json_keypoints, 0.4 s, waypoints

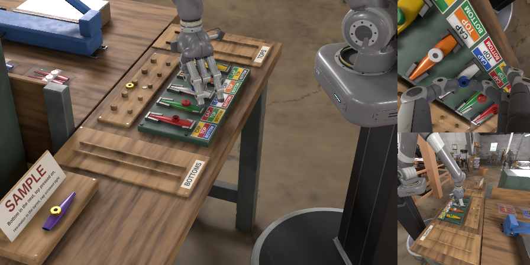R 449 -225 27, -4 16 -99, -23 96 16, 18, tips 0 -21 157, 30 95 176, 0 20 160, -30 95 176. Base. Camera 790 1213 976, -19 -78 -60, -97 23 1
{"arm": {"points": [452.9, -244.1, 145.6, 453.0, -243.7, 24.1, 444.3, -207.1, 30.2], "thumb": [0.0, -21.5, 157.2], "index": [30.3, 94.8, 175.9], "middle": [0.0, 19.9, 160.2], "ring": [-30.3, 94.8, 176.4]}, "base": [0.0, 0.0, 0.000]}

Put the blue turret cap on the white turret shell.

{"arm": {"points": [434.8, -240.0, 142.4, 440.4, -233.6, 22.2, 454.6, -216.3, 25.9], "thumb": [0.0, -16.0, 155.0], "index": [30.3, 95.2, 175.8], "middle": [0.0, 9.7, 155.9], "ring": [-30.3, 94.8, 176.5]}}
